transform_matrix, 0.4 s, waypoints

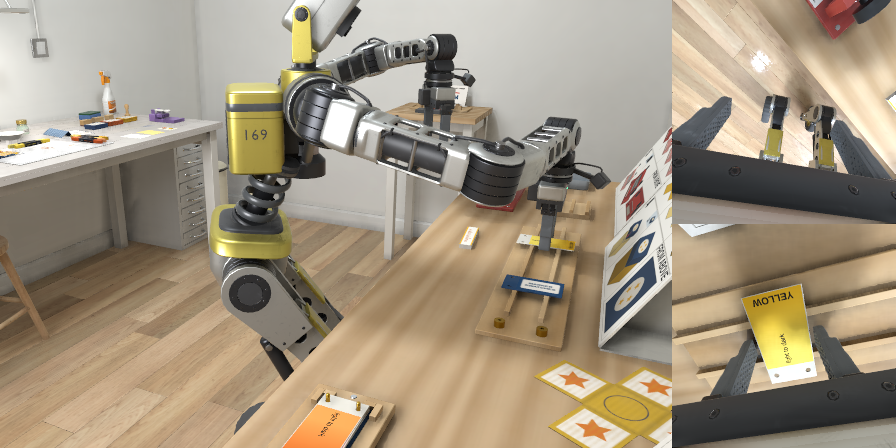R 496 -213 27, 0 0 -100, -55 -83 0, 63. L 375 150 167, 0 0 -100, 0 -100 0, 110. Base. Camera -98 -1232 435, 15 93 -33, 99 -16 1
right matrix: 0.833 -0.553 0.000 0.496 -0.553 -0.833 -0.002 -0.213 0.001 0.001 -1.000 0.027; gripper: 0.063
left matrix: 1.000 0.001 0.000 0.375 0.001 -1.000 0.000 0.150 0.000 0.000 -1.000 0.167; gripper: 0.110
base: 0.000 0.000 0.000

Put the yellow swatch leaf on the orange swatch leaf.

right matrix: 0.833 -0.554 0.001 0.496 -0.554 -0.833 -0.002 -0.213 0.002 0.001 -1.000 0.029; gripper: 0.051
